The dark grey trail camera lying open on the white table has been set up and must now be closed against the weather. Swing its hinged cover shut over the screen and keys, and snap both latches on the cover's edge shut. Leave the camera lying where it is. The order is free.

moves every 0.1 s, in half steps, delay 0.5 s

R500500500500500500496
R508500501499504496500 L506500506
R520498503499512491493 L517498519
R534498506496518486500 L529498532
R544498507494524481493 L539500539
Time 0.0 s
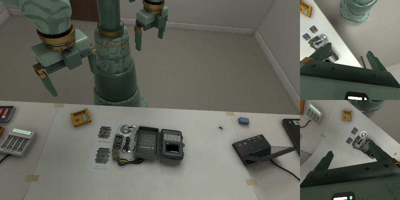C554 R456596327500600500570501571110e389519339 L508606392500600499570501571110e514558464

R549498507495528479500 L541500540
R551498505495528477493 L532500535
R549498505495526477500 L520500522
R547496504494526476493
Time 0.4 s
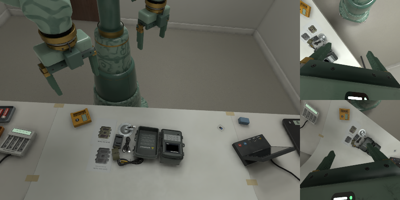C554 R459596327504600499574498567099e389519340 L510606394500600499570501571110e515558466

R549496505494528476500
R549498505495528479494 L500500500
R550496503495528479500
R550496503495528477500
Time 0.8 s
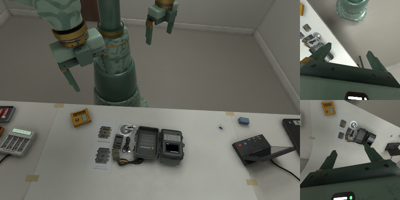C554 R471596328521598492586486549085e390524342 L519606402500600499570501571110e519560475

R549496505494526476500
R547496504494526476500
R547496504494528476500
R545496503495528479500
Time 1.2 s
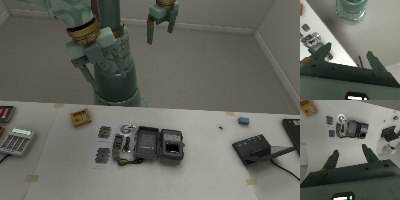C554 R480596329532593483591475533072e392529345 L519606402500600499570501571110e519560475

R542496502494524481500
R535496502495520483500
R523496502498512489500
hold
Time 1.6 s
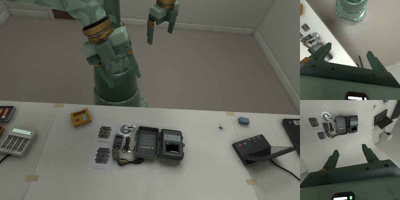C554 R491595330543586472590460515072e396537350 L519606402500600499570501571110e519560475

hold
hold
L500502500
R500498500e501506498 L500506500e504506499
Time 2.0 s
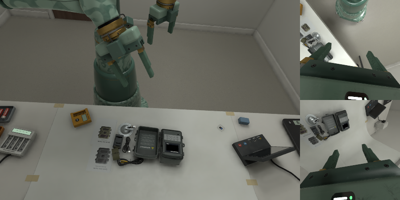C554 R499594330548579462586448502072e401545358 L519606402500600499570501571110e519560475

Re499514496 L500514500e504516499
R500498500e500520494 L500522500e502524501
Re499524491 L500528500e500530500
Re499528491 L499532502e500534500
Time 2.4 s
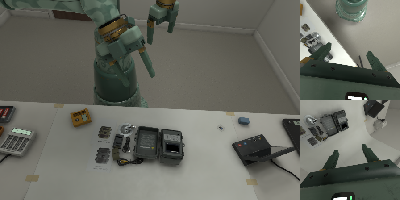C554 R499594330549578461585448501072e401546359 L519606402500600499570501571110e519560475

Re501532490 L499536502e500538500
R499498502e501534490 L500538500e500540500
Re501534490 L502538501e500540500
Re504532489 L500536500e500540500
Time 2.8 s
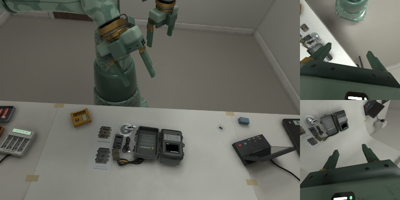C554 R500594330549578461585448501072e401548358 L519610402500600499570501571110e520563475

Re504530489 L500534500e500536500
R500500500e505528491 L500532500e500532500
Re505524493 L500526500e500526500
R500500500e504518495 L499520502e500520500
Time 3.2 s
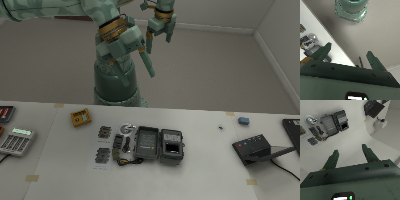C554 R499594330549578461585448501072e401555356 L519618402500600499570501571110e520571475

Re503512497 L500512500e500514500
hold
hold
hold
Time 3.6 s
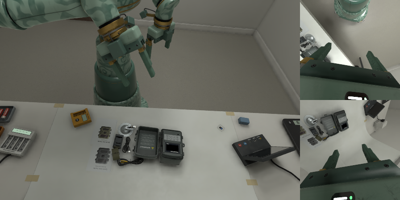C554 R500594330549578461585448501072e402562354 L519626402500600499570501571110e520579475

R499502502
hold
hold
R500504500 L499504502
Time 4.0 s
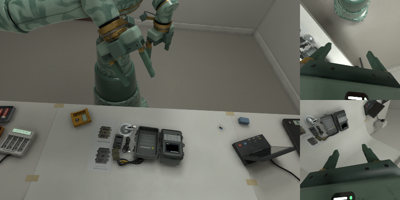C554 R500594330549578461585448501072e402565353 L519628402500600499570501571110e520582475

R500514500e504524512 L499514502e500514500
R500524500e506542519 L500524500e500526500
R500532500e507552517 L500532500e500536500
R502538501e507554517 L500538500e500540500
R500546500e506556519 L500548500e502542501
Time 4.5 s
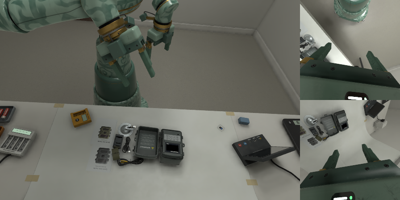C554 R500594330549578461585448501072e402565353 L519628402500600499570501571110e520582475

R500550500e503556520 L500552500e504542501
R500548500e503554516 L499548502e502542501
R499544502e504550512 L499542502e500542500
R500540500e505548510 L500540500e500542500
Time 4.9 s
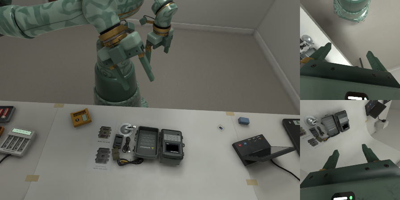C554 R500599330549578461585448501072e403572356 L519633402500600499570501571110e520587475

R500540500e505548510 L500542500e503542499
R500538500e506548508 L500538500e501542498
R500540500e506548508 L500540500e500542500
R499540502e506548508 L499540502e500542500
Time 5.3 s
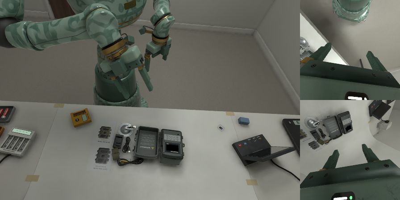C554 R500610330549578461585448501072e404584360 L519644402500600499570501571110e520596475

R499542502e505548510 L499542502e502542501
R500540500e506548508 L500540500e501542498
R500540500e506548508 L500540500e501542498
R500540500e506548508 L500538500e501542498
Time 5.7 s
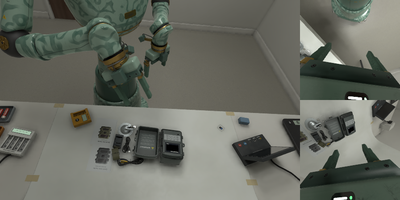C554 R500619330549578461585448501072e404595362 L519653402500600499570500571110e521605475

R500540500e506548508 L500540500e501542498
R500540500e505548510 L500540500e501542498
R500540500e507548511 L499540502e501542498
R500540500e507548511 L499540502e501542498
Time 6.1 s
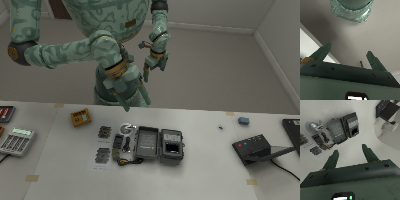C554 R499628330548578461585448501072e405605364 L519662402500600499570501571110e521614475

R500540500e507548511 L500540500e501542498
R499540502e507548511 L500540500e501542498
R499540502e508550513 L500540500e501542498
R500540500e509550516 L500540500e503542499
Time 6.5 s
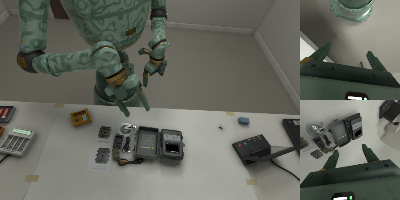C554 R499637330548578461585448501072e406616367 L519671402500600499570501571110e521624475

R500538500e511550517 L500538500e501542498
R500530500e513550517 L500532500e499542497
R500522500498502499500e515548518 L498524499e496540499
R502514501e516534521 L500516500e496526499
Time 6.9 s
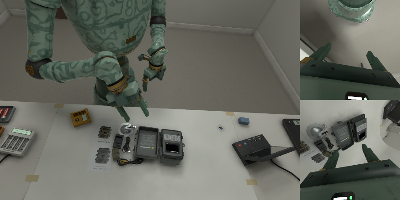C554 R499646330548578461585448501072e407626369 L519680402500600499570501571110e521633475

Re512516519 Le500508500
L499500502
hold
hold
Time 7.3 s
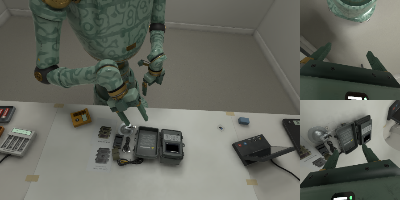C554 R499655330548578461585448501072e409637373 L519688402500600499570501571110e521642475

hold
R497538478499498491500
R498570457500496481500
R509564452499496480500
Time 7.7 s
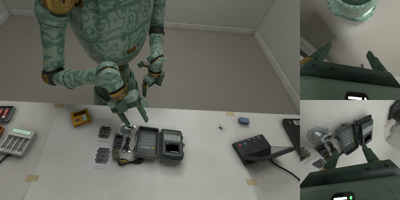C554 R500656330548578460585448501072e412642376 L519690402500600499570501571110e521646475

R523544459497496484500
R528530474
R524518485
R512496496
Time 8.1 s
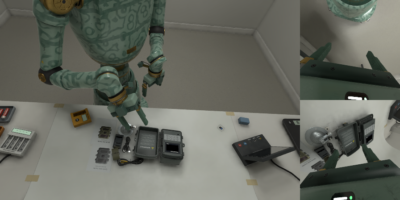C554 R500662327552576461583444502072e409641376 L519690402500600499570501571110e521646475

R503474503
R506458508500504511500
R514448507502506524500 L500500500
R527440508502506530500
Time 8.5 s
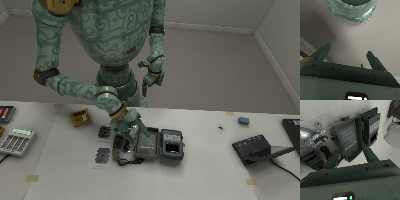C554 R505671319559571461578437504072e408640372 L519690402500600499570501571110e521646475

R538438505501506532500
R552440504501506532500
R563448501501506532500
R573458498499506532500
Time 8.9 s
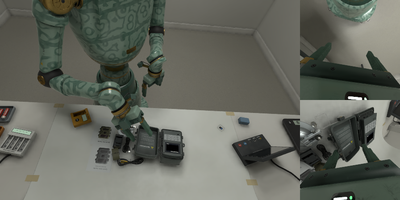C554 R505665320554574461581442502072e411640372 L518690402500600499570501571110e521646475

R580470497500506530500
R580486495501506532500
R575500493501506532500
R564510493501506532500
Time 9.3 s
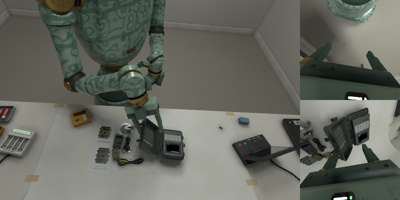C554 R514653321533585460593463498072e436642369 L519690402500600499570501571110e521646475

R545514493502506530500e564444480
R505504498502504524500
R468492501500504517500
R452500504502502513500
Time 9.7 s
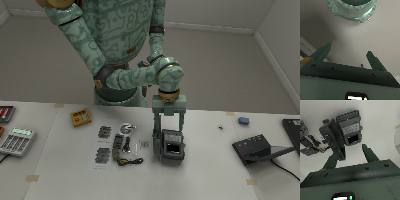C554 R533648321506591460599490492072e471630369 L519690402500600499570501571110e521646475

R457520502502502513500
R479546493502502513500
R499562485502502513500
R518550485
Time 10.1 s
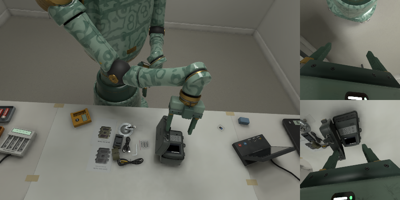C554 R536649320488591461599508489072e480623367 L519690402500600499570501571110e521646475

R528532493499500502500
R530518498
R530514500
R528512499
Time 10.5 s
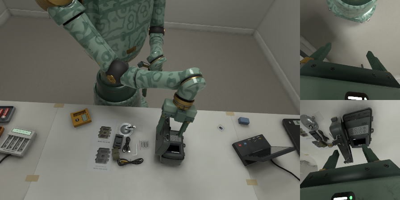C554 R529655319478590462598519488072e479625369 L519690402500600499570501571110e521646475

R525510496501500498528
R516498491
R505484485499500496524
R483476477500498494500e476514483
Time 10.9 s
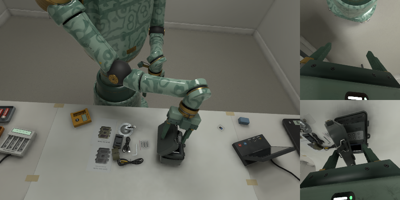C554 R536663318476589462597521488072e482619364 L519690402500600499570501571110e521646475

R459472471499498496500e462530482
R455482467499500497500
R465496468
R481502483
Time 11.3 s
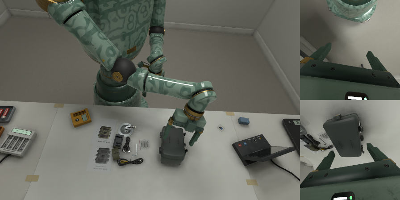C554 R539663316476590462597520488109e485616362 L519690402500600499570501571110e521646475

hold
hold
hold
R508510501500496489500
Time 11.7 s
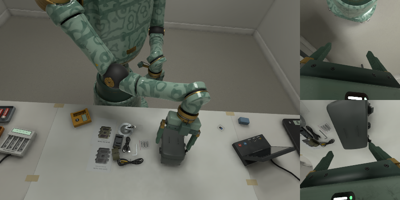C554 R532659310480590462598517488110e479620359 L519690402500600499570501571110e521646475

R516522502499492478500
R517528500498494476500
R518528496499496480500
R517528493
R513532492501500503500
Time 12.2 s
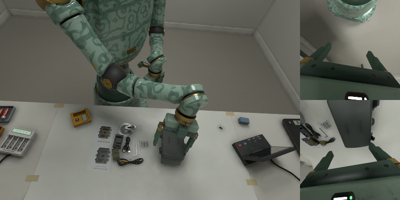C554 R531659308479590462598517488110e477621358 L519690402500600499570501571110e521646475

R505530493501502515500
R501520496503504522500
R499514497503504522500
R494512498500504517492
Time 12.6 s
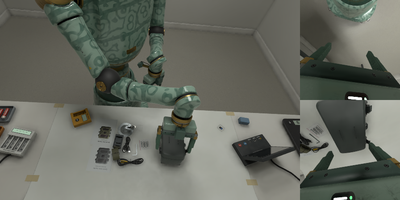C554 R535664308496591460600501492110e471624356 L519690402500600499570501571110e521646475

R494508500500502511500
R494506500501500504490
R494506500501500504490
R494508498501500504490
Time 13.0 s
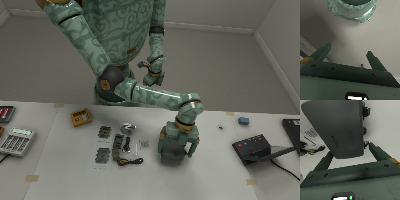C554 R537670307488591461599509491110e477619355 L519690402500600499570501571110e521646475

R496508499501500503490
R496508499501500503490
R496508499502500501490
R498508499500500500490
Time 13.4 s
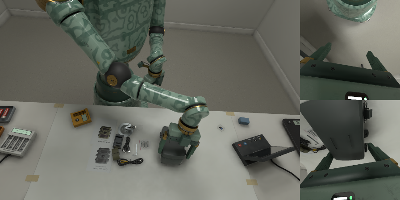C554 R536672306480590461598518489105e481615355 L519690402500600499570501571110e521646475

hold
hold
R500502500501500498507
R500498500501500496510
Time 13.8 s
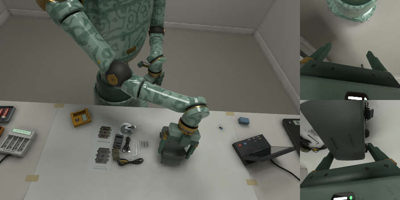C554 R536672306478590462598519489102e482614355 L519690402500600499570501571110e521646475

R500496500
R499492502
R504474506
R509456512
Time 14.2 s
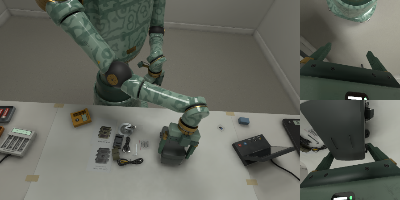C554 R536672306478590461598519489102e482615355 L519690402500600499570501571110e521646475

R506448525
R499454540e496518524
R490470562e490534541
R481488578
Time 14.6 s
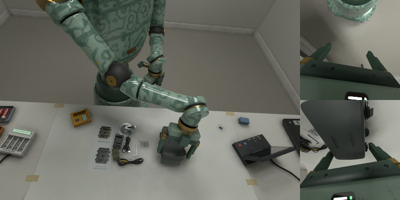C554 R536671307480590462598517489110e481616355 L519690402500600499570501571110e521646475

R479506575
R484516562
R492514535500500500500
R497506514
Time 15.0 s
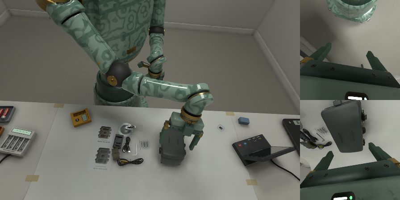C554 R537660313480590462598517489110e481618359 L519690402500600499570501571110e521646475

R499500502
hold
R500502500
R505512498500498489500
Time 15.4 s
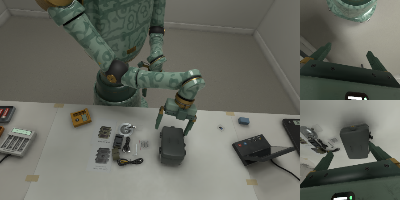C554 R533662328480590462598517489110e478627371 L519690402500600499570501571110e521646475

R508524494497496480500
R511530493497496478500
R515530493499496480500
R517530493499498491500
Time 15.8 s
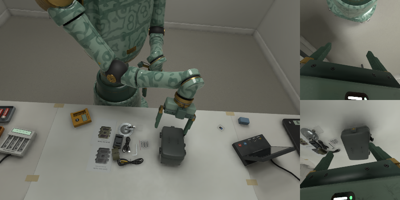C554 R533662328480590462598517489110e477627372 L519690402500600499570501571110e521646475

R513532492501500503500e509486480
R505530493503502516500
R502518494503504522500
R499514497501504522500
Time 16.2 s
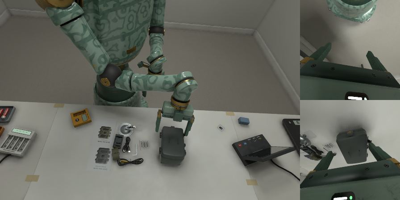C554 R535667327494591460600503491110e472630369 L519690402500600499570501571110e521646475

R496512499500504517492
R494506500500502511500
R494502500501500504481
R496504501501500504500
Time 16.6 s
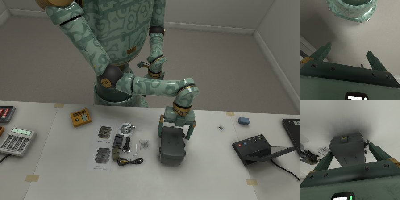C554 R538673325490591461599507491110e473628365 L519690402500600499570501571110e521646475

R496506499
hold
hold
R500502500500500500497
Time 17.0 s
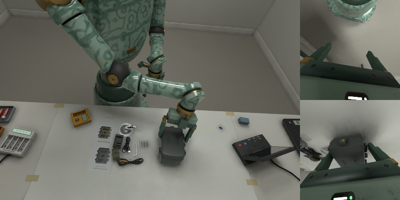C554 R537675325479590461598518489105e479623366 L519690402500600499570501571110e521646475

R500498500501500498508
hold
R500496500501500498500
Re495498490
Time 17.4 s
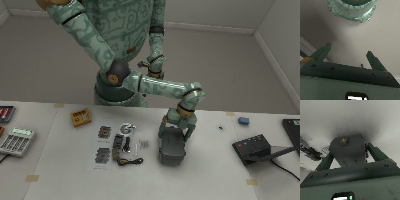C554 R537675325478590461598519489102e479623366 L519690402500600499570501571110e521646475

Re494496481
R501496503e496494482
R505478510e501496496
R508456520e506500513
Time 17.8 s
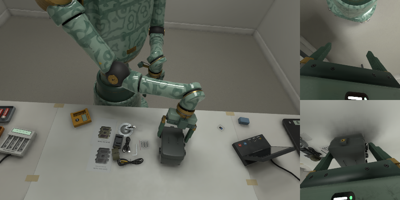C554 R537675325479590462598518489110e479623366 L519690402500600499570501571110e521646475

R511438536500498494500e504510529
R507428547498498489500e498520542
R498424548497498484500
R491426543499496480500
